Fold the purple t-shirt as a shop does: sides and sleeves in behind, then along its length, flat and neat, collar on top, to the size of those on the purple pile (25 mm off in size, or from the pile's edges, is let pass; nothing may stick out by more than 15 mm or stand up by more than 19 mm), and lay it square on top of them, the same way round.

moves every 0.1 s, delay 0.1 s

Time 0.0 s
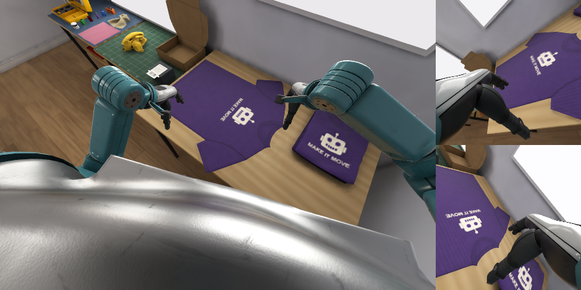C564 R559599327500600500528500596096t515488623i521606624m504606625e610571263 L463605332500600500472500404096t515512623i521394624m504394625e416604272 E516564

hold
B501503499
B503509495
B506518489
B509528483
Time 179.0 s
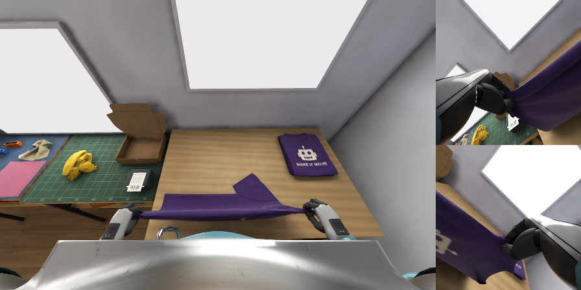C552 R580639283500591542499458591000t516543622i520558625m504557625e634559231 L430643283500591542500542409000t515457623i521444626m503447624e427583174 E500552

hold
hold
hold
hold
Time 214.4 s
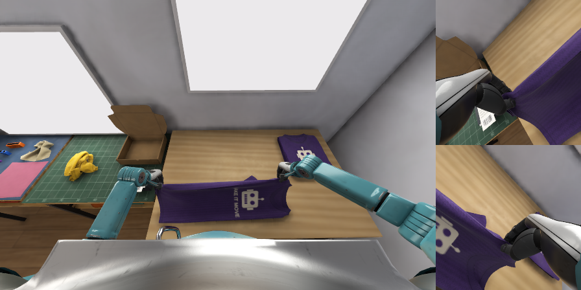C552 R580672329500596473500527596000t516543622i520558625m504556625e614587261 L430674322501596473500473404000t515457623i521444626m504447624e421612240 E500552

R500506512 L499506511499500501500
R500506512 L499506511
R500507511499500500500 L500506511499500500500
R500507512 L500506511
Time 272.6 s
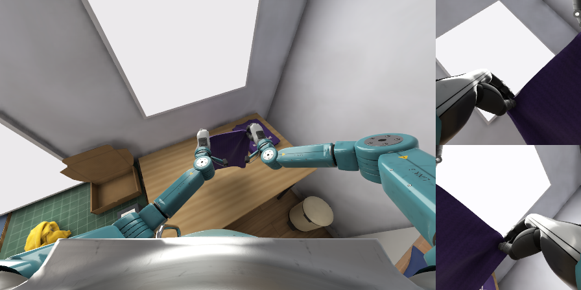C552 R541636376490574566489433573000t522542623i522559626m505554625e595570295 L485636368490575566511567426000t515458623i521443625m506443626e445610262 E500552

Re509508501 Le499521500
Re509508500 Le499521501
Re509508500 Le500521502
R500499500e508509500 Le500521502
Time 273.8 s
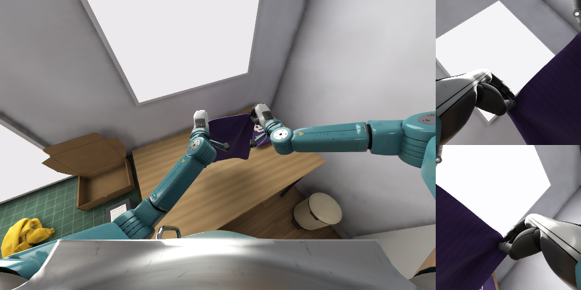C552 R541608375490574566489433573000t522542623i522559626m505554625e605554295 L485608367490574566511567426000t515458623i521443625m506443626e445609264 E500552

Re506510499 Le503519507
Re505509499 Le503518507
Re505509499 Le504518508
Re505510499 Le504518508
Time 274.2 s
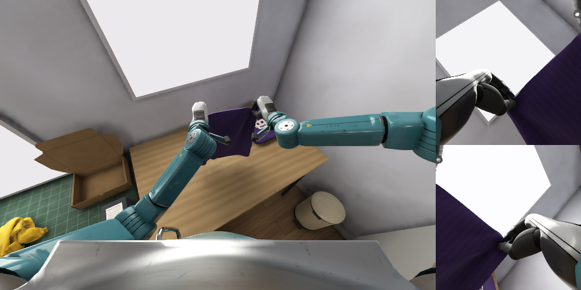C552 R541599375490574566489433573000t522542623i522559626m505554625e607548294 L485599366490574566511567426000t515458623i521443625m506443626e446608266 E500552

Re505510499 Le504518509
Re504509500 Le505517509
Re504509499 Le505517510
R500500500e504510499 Le505517510
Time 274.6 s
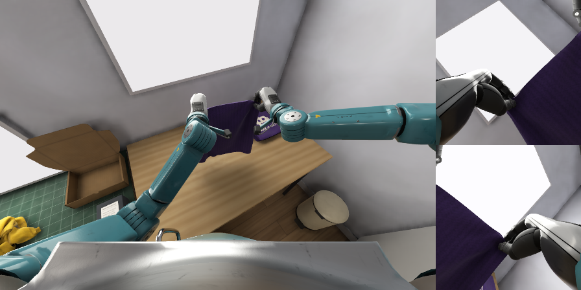C552 R541590374490574566489433573000t522542623i522559626m505554625e609543292 L485590365490574566511567426000t515458623i521443625m506443626e448607269 E500552

Re504510499 Le505517511
Re504510499 Le506516511
Re504510499 L500500500e506516511
R500500500e503510500 Le506515512
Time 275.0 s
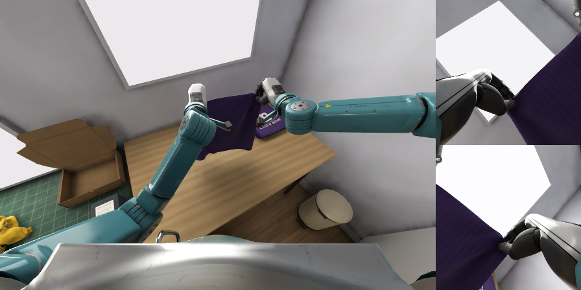C552 R541581372490574566489433573000t522542623i522559626m505554625e611538291 L485581364490574566511567426000t515458623i521443625m506443626e450605272 E500552

Re503509500 Le506514511
Re502508500 Le506512510
Re502507500 Le505510509
Re502507500 Le504509508
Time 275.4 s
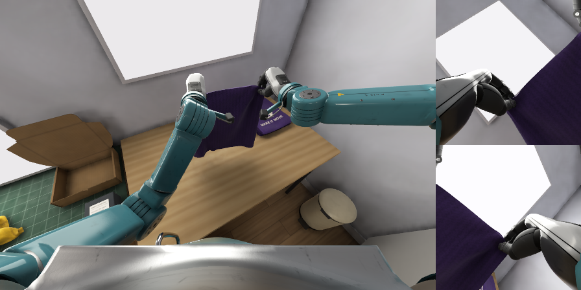C552 R541573371490574566489433573000t522542623i522559626m505554625e612534289 L485573362490574566511567426000t515458623i521443625m506443626e453602275 E500552

Re502506500 Le504508507
R500501500e501506500 L500501500e504507506
Re501505500 Le503506505
Re501504500 Le502505505
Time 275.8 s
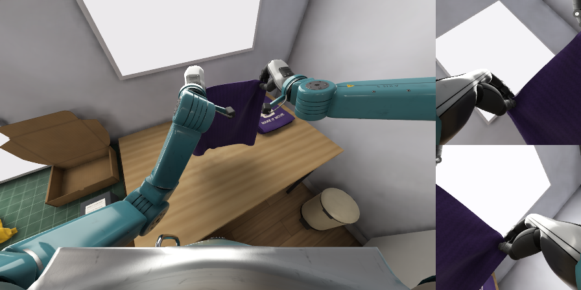C552 R541567370490574566489433573000t522542623i522559626m505554625e613531287 L485568361490574566511567426000t515458623i521443625m506443626e454600277 E500552

hold
Re501503500 Le502504503
L500501500
hold
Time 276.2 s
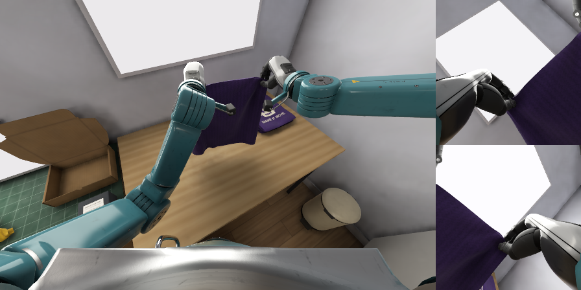C552 R541565369490574566489433573000t522542623i522559626m505554625e613530287 L485565360490574566511567426000t515458623i521443625m506443626e455599278 E500552

hold
hold
L500500500
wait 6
B496495492
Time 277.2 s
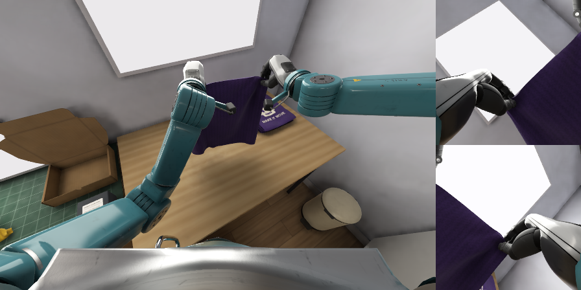C552 R541564369490574566489433573000t522542623i522559626m505554625e613529287 L485564360490574566511567426000t515458623i521443625m506443626e456599278 E500552

B487486476
B477477458
B471471447
B470470446
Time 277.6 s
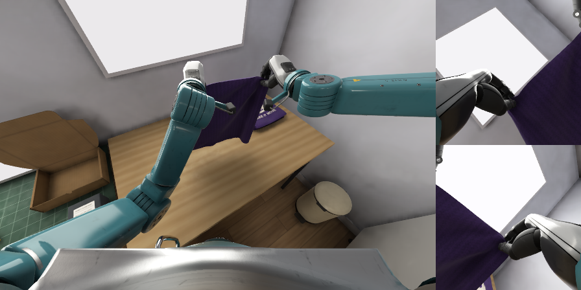C552 R541565369490574566489433574000t522542623i522559626m505554625e614529286 L485565360490575566512567426000t515458623i521443625m506443626e456599277 E500552

B474475454
B483483469
L496501501500500500500 B494493487
hold
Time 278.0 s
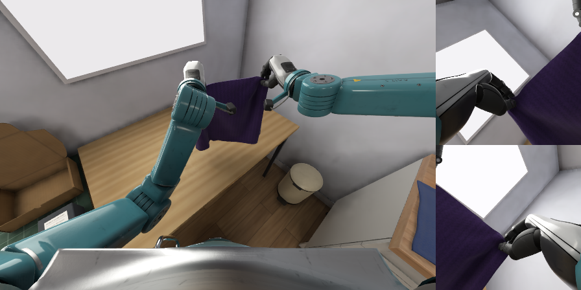C552 R541564369489574566489433573000t522542623i522559626m505554625e613530287 L485564360490574566511567427000t516458623i521443625m506443626e455599279 E500552

hold
hold
hold
hold
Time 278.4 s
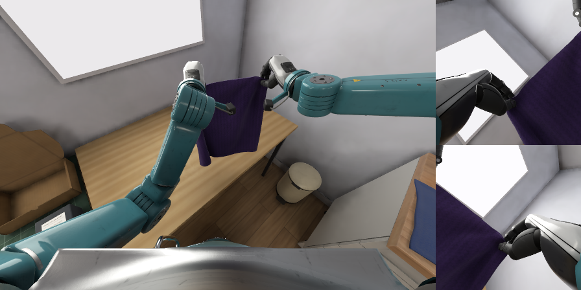C552 R541565369490574566489433573000t522542623i522559626m505554625e614530286 L485565360490574566511567426000t516458623i521443625m506443626e456599278 E500552

hold
hold
hold
hold
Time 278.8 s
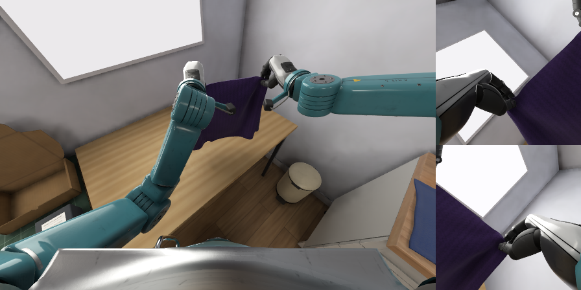C552 R541565369490574566489433573000t522542623i522559626m505554625e613529287 L485565360490574566511567426000t516458623i521443625m506443626e455599278 E500552

hold
hold
hold
hold
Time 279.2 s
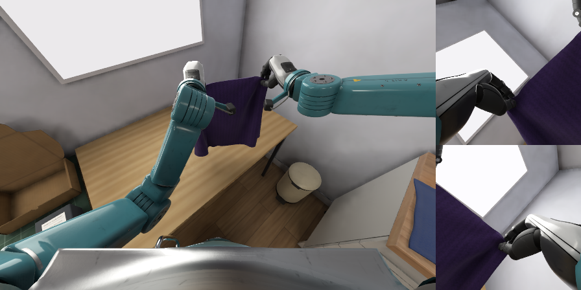C552 R541564369490574566489433573000t522542623i522559626m505554625e613530287 L485565360490574566511567426000t516458623i521443625m506443626e455599278 E500552

hold
hold
hold
hold
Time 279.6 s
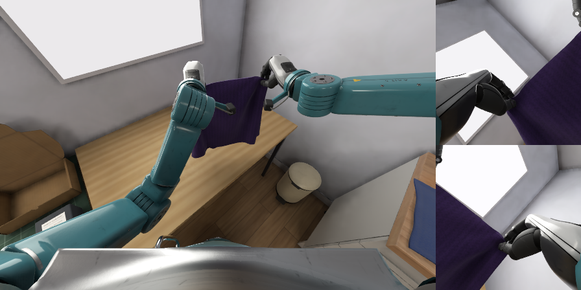C552 R541564369490574566489433573000t522542623i522559626m505554625e613530287 L485565360490574566511567426000t516458623i521443625m506443626e455599278 E500552

hold
hold
hold
hold
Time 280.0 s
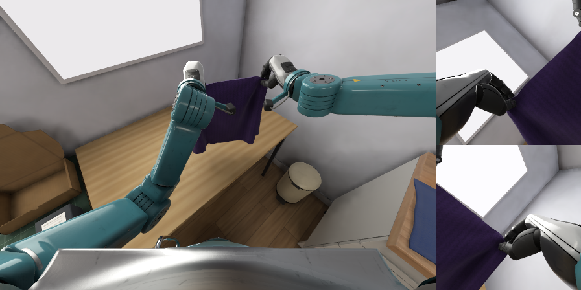C552 R541564369490574566489433573000t522542623i522559626m505554625e613530287 L485565360490574566511567426000t516458623i521443625m506443626e455599278 E500552

hold
hold
hold
hold
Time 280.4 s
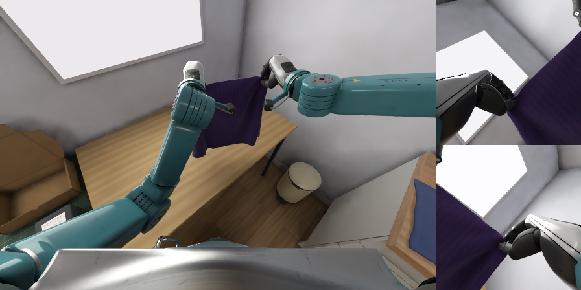C552 R541564369490574566489433573000t522542623i522559626m505554625e613530287 L485565360490574566511567426000t516458623i521443625m506443626e455599278 E500552

hold
hold
hold
hold
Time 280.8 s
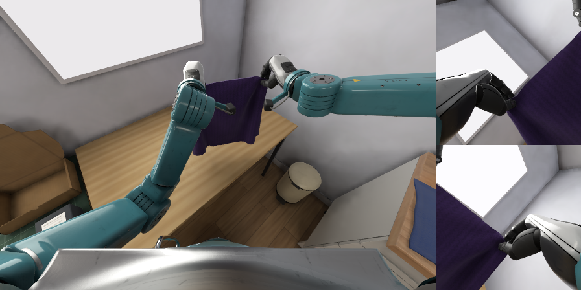C552 R541564369490574566489433573000t522542623i522559626m505554625e613530287 L485565360490574566511567426000t516458623i521443625m506443626e455599278 E500552

hold
hold
hold
hold
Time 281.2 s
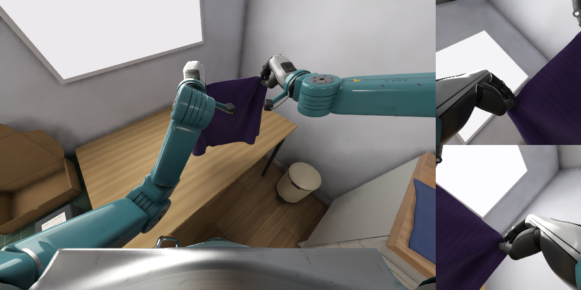C552 R541564369490574566489433573000t522542623i522559626m505554625e613530287 L485565360490574566511567426000t516458623i521443625m506443626e455599278 E500552

hold
hold
hold
hold
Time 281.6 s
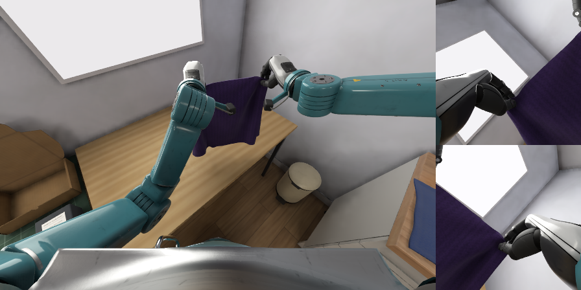C552 R541564369490574566489433573000t522542623i522559626m505554625e613530287 L485565360490574566511567426000t516458623i521443625m506443626e455599278 E500552

hold
hold
hold
R500500500500501500500 L500500501500501500500e496499503
R500500500500502500500 L500500503500502500500e491498505
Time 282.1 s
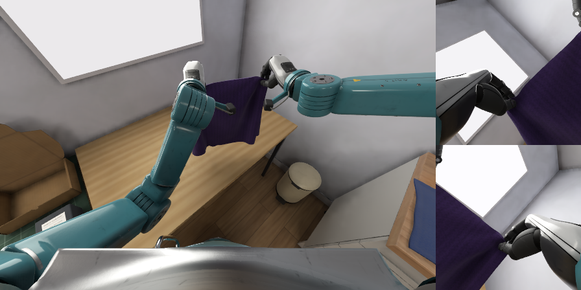C552 R541564369490574566489433573000t522542623i522559626m505554625e613530287 L485565360490574566511567426000t516458623i521443625m506443626e455599278 E500552

R500500499500503500500 L500499506500503500500e488497507
R501500499500504500500 L500499508500504500500e487496508
R502500499500506500500 L500500510500506500500e484496509
R502500499500507500500 L500500513500507500500e482495510
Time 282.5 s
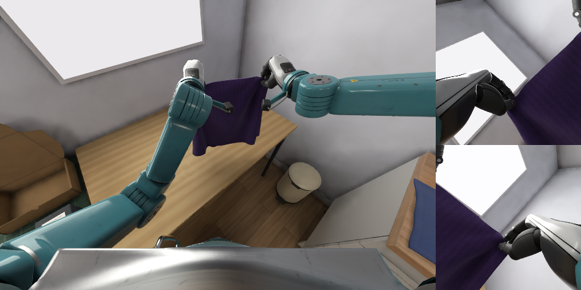C552 R542565369492574567492433574000t522542623i522559626m505554625e612529288 L485565363492574566508567426000t516458623i521443625m506443626e451598281 E500552

R501500499500509500500 L500500516500508500500e477492512
R501500500500510500500 L501500518500510499500e473489513
R501501499500511500500 L501500521500512500500e471487514
R500501499500512500500 L502501523500513500500e470485514
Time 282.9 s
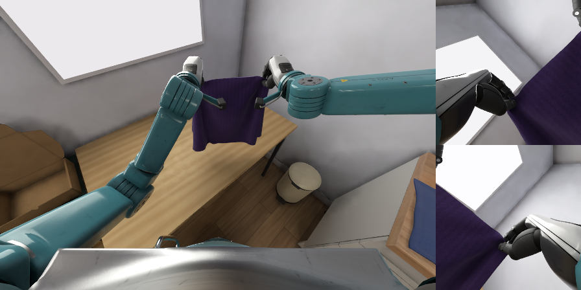C552 R543565368500574567501433574000t522542623i522559626m505554625e609529291 L486565369500574567499567426000t516458623i521443625m506443626e442595286 E500552

R499501499500514499500 L503501525500513500500e470482514
R499501499500514499500 L503501526500514499500e471480514
R498501499500514500500 L503502525500515499500e477481511
R498501499500514500500 L504502524500514500500e485484509
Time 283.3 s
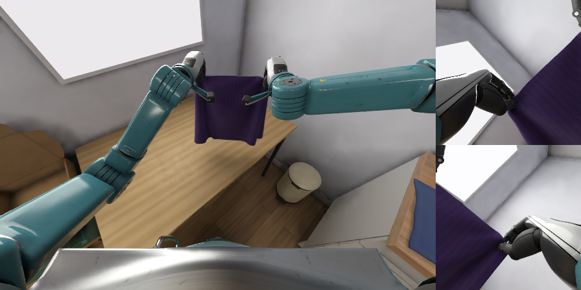C552 R543565368513574565514433573000t521542623i522559626m505554625e601529296 L488565379512575565485567427000t516458623i521443625m506443626e430587292 E500552

R497502499500513500500 L505502523501513500500e490484509
R497503499501513500500 L505502522501513500500e492484509
R496502500501512500500 L505502521500513499500
R496502500500511500500 L506503520500512499500t504465480
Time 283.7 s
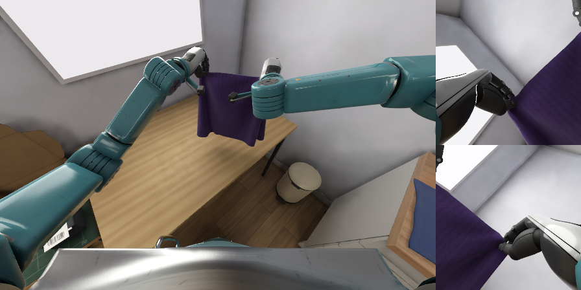C552 R542566367525574562528433569000t521542623i522559626m505554625e592530301 L490566389525575562472567431000t516458623i521443626m506443626e425580296 E500552

R496503500500511500500 L506503519500511500500
R496503500500511500500 L506503517501510500500
R495504500500510500500 L505504515501510500500
R495505501500508500500 L505505514500509500500
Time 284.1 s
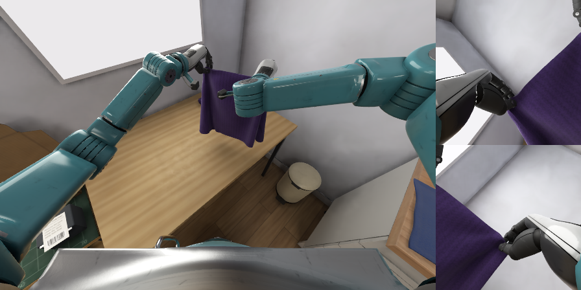C552 R541567367535574557539433563000t521542623i522559626m505554625e583532305 L493567397535574557461567436000t517458623i521443626m506443626e424572301 E500552

R496504501500508500500e483498504 L505504513500508500500
R496504500500508500500e481496504 L505504512500508500500
R496504500501507500500e481493503 L504505511500507500500
R496505500500506499500e481491502 L503505510500506499500
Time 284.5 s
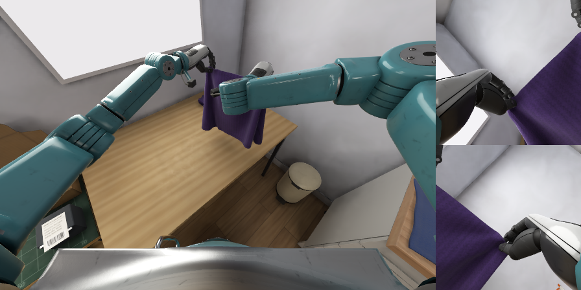C552 R539569367541575552546433558000t520542623i522559626m505555625e576532307 L495569402541575553453567442000t517458623i521443626m506443626e426564304 E500552

R497505501500505500500e483490501 L503504508500505499500e512490505
R497506500500504500500e486494501 L503506506500504500500e511493504
R498503500500503500500 L502503504e508496503
Le503499501
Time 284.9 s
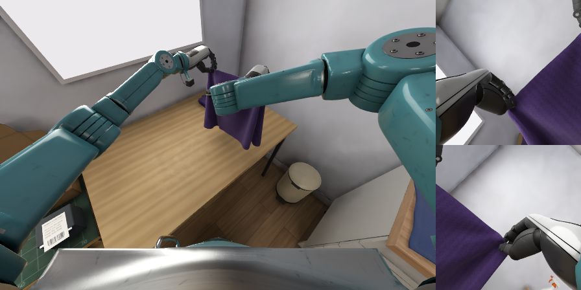C552 R538572368545574549550433555000t520542623i522559626m505555625e569529308 L496572406545574549450567445000t517458623i521443626m506443626e431561306 E500552

hold
R500500500
hold
hold
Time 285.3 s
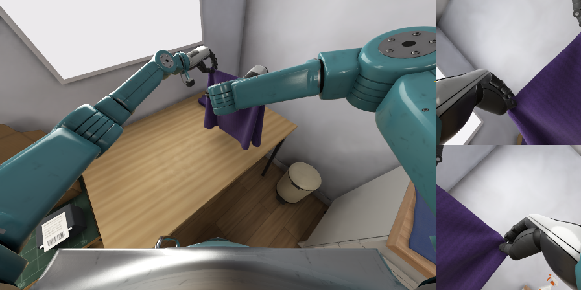C552 R538572368546574549551433554000t520542623i522559626m505555625e568529308 L497572406546574549449567446000t517458623i521443626m506443626e432560307 E500552

hold
R499503500500501500500 L501502502500502500500
R498505500501502500500e492501501 L502505504500503500500
R498507500501503500500e492499500 L502507504500503500500
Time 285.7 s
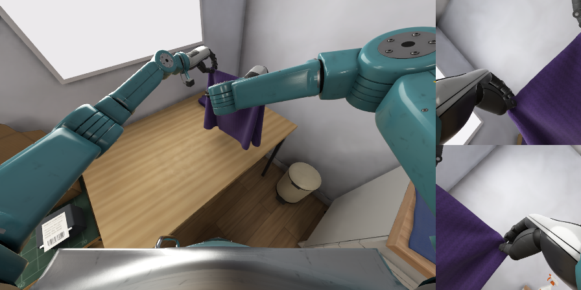C552 R538572368546574548551433554000t520542623i522559626m505555625e568530308 L497572407546574549449567446000t517458623i521443626m506443626e433560307 E500552

R499507500 L501508503
R499508499500501500500 L500508501
R499512499 L500513500
R499519500499500501500 L499519500
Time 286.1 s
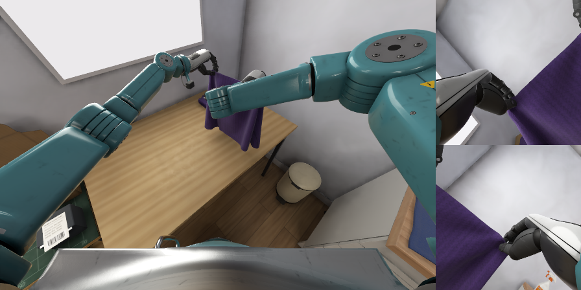C552 R537576368548574548553433552000t520542623i522559626m505555625e565531308 L497576408547574547447567448000t517458623i521443626m506443626e437560307 E500552

R499525499 L499525499499501501500
R498526498499500501500 L499525498
R497523497499500502500 L498523497498500502500
R496521496498500502500e493510501 L495522496498499502500
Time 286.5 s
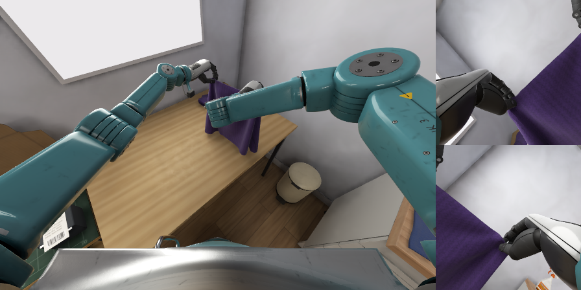C552 R537585367547575546553434553000t520542623i522559626m505555625e564537309 L497585407547575546446566447000t517458623i521443626m506443626e440563306 E500552

R494521495498500502500 L494521495498500502500
R492519493498500503500 L492520494498500502500
R491519491497501503500 L491518492497500503500
R490518490497501503500 L490519489496500504500
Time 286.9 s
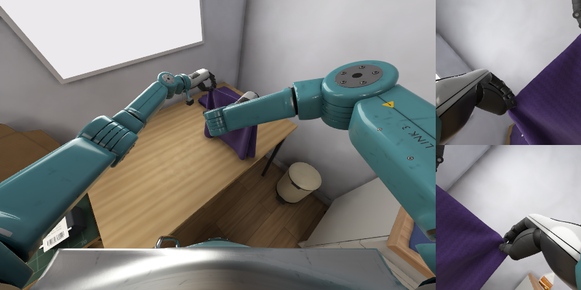C552 R534594365544578544555438555000t520541623i522559626m505555625e562541309 L495594405545578544445563445000t517458623i521443626m506443626e438567305 E500552

R489518489496500504500 L488518488496500504500
R487517487496500504500 L487517487496500504500
R486517485496500504500 L487516486496500504500e478505494
R486514486496500505500 L486515485495501504500e477502494
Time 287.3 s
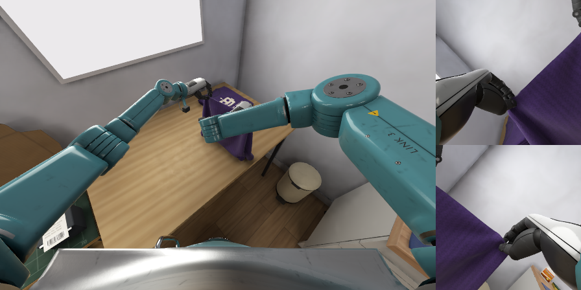C552 R530601360540583540559444558000t520541623i522559626m505555625e559547309 L489601401540583540441556442000t517458623i521443626m506443626e431572302 E500552

R487512486495500505500 L486512486495501504500
R487511487496500504500 L487510487496500504500
R488509488496500503500 L488508488497500503500
R490507489497500503500 L489508489497500503500
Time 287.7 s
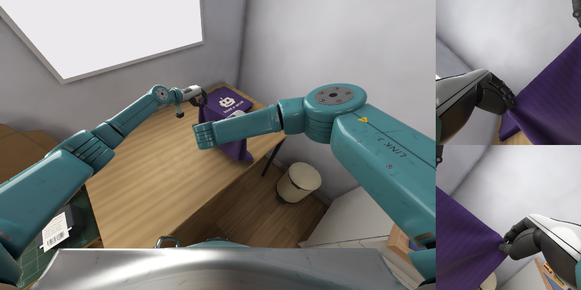C552 R524607354535587535562451561000t520541623i522558626m505555625e557550308 L484607395535587535438549439000t517458623i521443626m506444626e422573300 E500552

R491505491497500503500 L491506491497500503500
R493505493e495500499 L493504492497500502500
R494503494498500502500 L494503494498500502500
R496502496 L496502496
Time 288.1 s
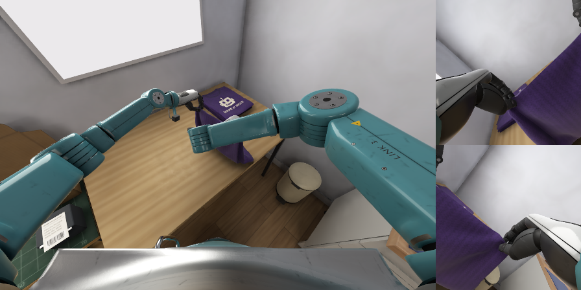C552 R520610350531590531564456563000t520541623i522558626m505554625e555552308 L479610390531590531436544437000t517458623i521443626m506444626e416573298 E500552

R497501497 L498501498499501501500
hold
L500499500500500500500
R500500500
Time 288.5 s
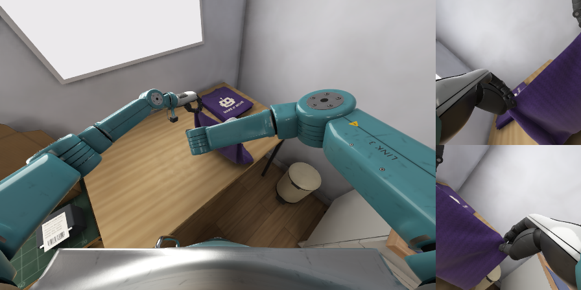C552 R518611349530590530564457564000t520541623i522558626m505554625e554552308 L478611389530591530435542437000t517458623i521443626m506444626e415573297 E500552

hold
hold
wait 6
R499501499 L499501499
R499502499499500501500 L498503498
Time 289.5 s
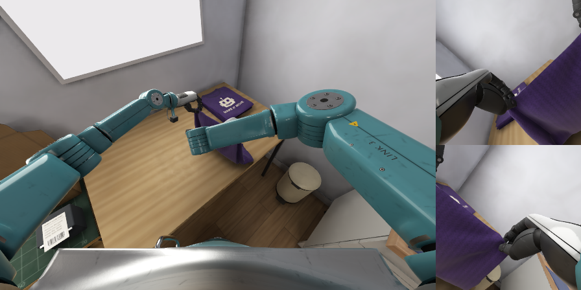C552 R518611349530590530564457564000t520541623i522558626m505554625e554553308 L478611389530591530435542436000t517458623i521443626m506444626e415573297 E500552

R497504497 L496505497499500501500
R496506495498501502500 L496506496498500502500
R493510493498500502500 L494509494497500502500
R492512492497500503500 L493511492497500503500
